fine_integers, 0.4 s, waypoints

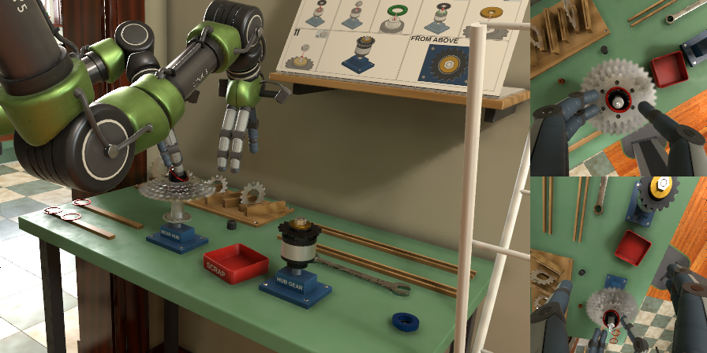R 584 12 200, 0 0 -100, -79 -61 0, 126, tips 0 -75 146, 12 74 147, -12 74 147. L 517 143 161, 28 -9 -95, -32 -95 -1, 54, tips 0 36 145, 12 -35 146, -12 -35 147. Base. Camera 50 -757 435, 58 76 -28, 80 -60 5
58384,1211,20030,28208,-13796,-27,12610,0,-7486,14559,1151,7366,14673,-1152,7366,14673,51706,14260,16051,30237,-4932,4615,5362,0,3579,14497,1152,-3501,14632,-1152,-3486,14654,0,0,0

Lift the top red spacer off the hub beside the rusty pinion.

58365,1213,20040,28197,-13791,-31,12610,0,-7483,14560,1151,7361,14675,-1152,7361,14675,51714,14288,14330,30465,-6531,3508,5223,0,3393,14498,1151,-3314,14632,-1151,-3299,14654,11,11,1
